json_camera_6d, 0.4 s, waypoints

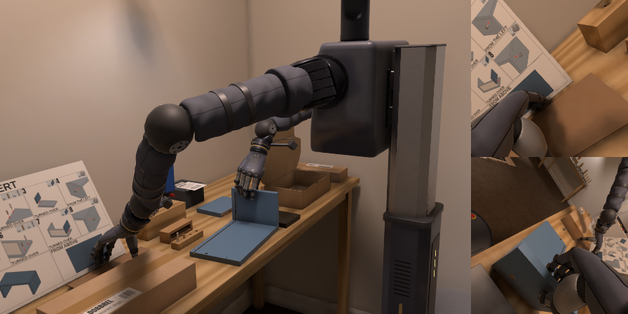R 53 122 1475, -14 94 31, -32 25 -91, 19, tips 17 30 124, 23 65 125, 2 63 124, -12 61 122, -27 61 109. L -305 287 1221, -3 98 21, 84 14 -53, 96, tips 15 16 121, 21 -109 122, 4 -110 123, -13 -111 120, -28 -108 99. Base. Camera 569, -4 -97 -23
{"right": {"position": [0.053, 0.122, 1.475], "rotation": [0.936, 0.225, -0.269, -0.323, 0.248, -0.913], "gripper": 0.019, "thumb": [0.017, 0.030, 0.124], "index": [0.023, 0.065, 0.125], "middle": [0.002, 0.063, 0.124], "ring": [-0.012, 0.061, 0.122], "little": [-0.027, 0.061, 0.109]}, "left": {"position": [-0.305, 0.287, 1.221], "rotation": [0.546, -0.159, 0.823, 0.837, 0.137, -0.529], "gripper": 0.096, "thumb": [0.015, 0.016, 0.121], "index": [0.021, -0.109, 0.122], "middle": [0.004, -0.110, 0.123], "ring": [-0.013, -0.111, 0.120], "little": [-0.028, -0.108, 0.099]}, "base": [0.000, 0.000, 0.000]}

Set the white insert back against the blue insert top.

{"right": {"position": [0.058, 0.087, 1.464], "rotation": [0.936, 0.224, -0.270, -0.323, 0.249, -0.913], "gripper": 0.036, "thumb": [0.016, 0.021, 0.125], "index": [0.022, 0.071, 0.126], "middle": [0.004, 0.072, 0.126], "ring": [-0.013, 0.073, 0.122], "little": [-0.028, 0.075, 0.109]}, "left": {"position": [-0.304, 0.297, 1.223], "rotation": [0.546, -0.167, 0.821, 0.837, 0.138, -0.529], "gripper": 0.096, "thumb": [0.015, 0.016, 0.121], "index": [0.021, -0.109, 0.122], "middle": [0.004, -0.110, 0.124], "ring": [-0.013, -0.111, 0.120], "little": [-0.028, -0.108, 0.099]}, "base": [0.000, 0.000, 0.000]}
